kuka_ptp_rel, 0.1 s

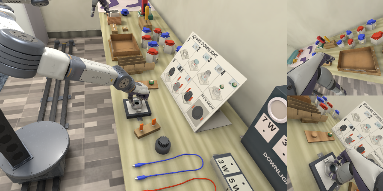R joints 65 102 -99 96 97 -19 -7, 390 -610 848, 0 0 -100, 100 -9 0, 20, tips 15 22 124, 15 71 125, 6 44 69, -10 41 62, -21 40 56. L joints 75 2 -60 81 34 -99 60, 621 -67 1056, 0 0 -100, -100 0 0, 96, tips 15 12 123, 21 -106 124, 4 -106 125, -13 -107 122, -28 -104 102. Torso joints 699. Base. Camera -83 -1058 1468, 56 49 -67, 68 -73 4

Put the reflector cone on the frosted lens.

R: GRIP(18.5)
R: SET_thumb({thumb_x 0.0, thumb_y -2.0, thumb_z 0.0})
R: SET_index({index_x -0.4, index_y 2.1, index_z 0.1})
L: PTP_REL {A1 0.00, A2 0.01, A3 0.00, A4 0.05, A5 0.00, A6 -0.03, A7 0.02}
